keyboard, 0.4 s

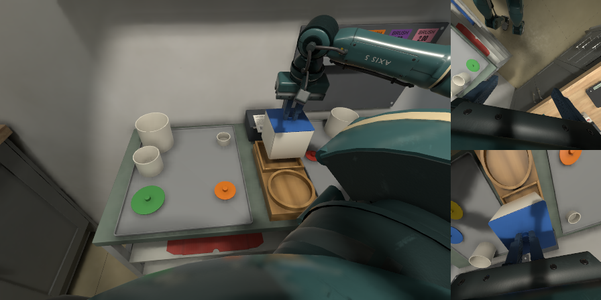R 180 326 461, 2 98 18, -100 0 7, 14. L -408 103 -31, 0 100 0, -76 0 -65, 110. Base. Head -40 45. Camera 1376, 0 71 71, 100 0 0

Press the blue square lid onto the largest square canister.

R> a8 f13 s12 x14
